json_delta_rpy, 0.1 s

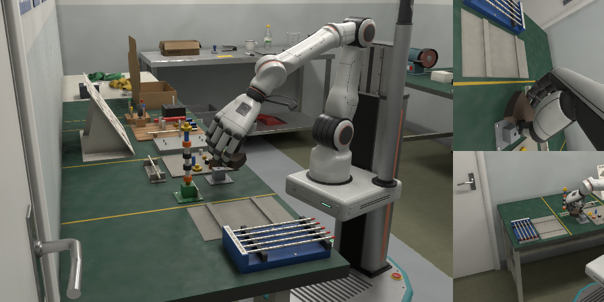R 505 -27 110, 8 -42 -91, 90 42 -11, 44, tips 21 32 177, 30 98 178, 5 97 178, -18 90 173, -39 93 155. Base. Camera 1304 1077 600, -55 -77 -33, -81 58 0

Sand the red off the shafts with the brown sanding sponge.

{"arm": {"position": {"x": -1.0, "y": 18.2, "z": 0.2}, "rotation": {"roll": -0.4, "pitch": -1.1, "yaw": -1.8}, "grip": 0.21}}
